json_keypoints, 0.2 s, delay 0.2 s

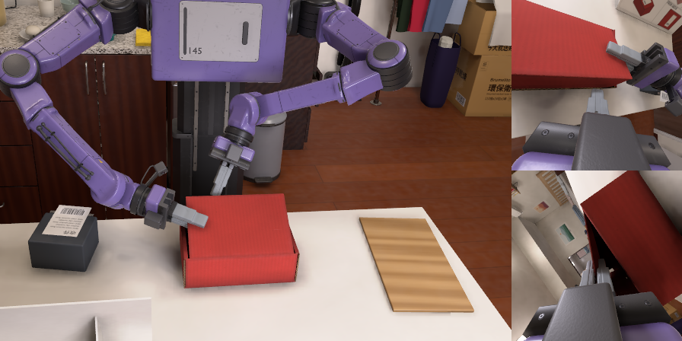R 480 -56 114, 32 92 -22, -41 -7 -91, 9. L 382 -16 130, 49 -38 -78, -15 -93 35, 0. Base. Camera 1526 -122 873, -85 14 -51, 13 99 7
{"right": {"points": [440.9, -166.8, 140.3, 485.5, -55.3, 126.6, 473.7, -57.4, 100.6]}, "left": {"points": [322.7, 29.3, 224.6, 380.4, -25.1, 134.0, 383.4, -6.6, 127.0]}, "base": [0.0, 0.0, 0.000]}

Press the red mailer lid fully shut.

{"right": {"points": [439.2, -167.6, 137.3, 482.5, -56.1, 121.9, 472.2, -57.8, 99.9]}, "left": {"points": [375.2, 50.1, 278.4, 411.8, 7.4, 171.9, 412.7, 26.6, 166.4]}}
